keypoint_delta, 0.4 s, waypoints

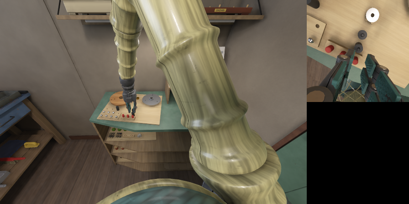R -152 513 558, 0 100 0, 100 0 5, 24. Camera 614, 0 63 78, 100 0 0

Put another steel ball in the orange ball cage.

R376519495499500500499500500
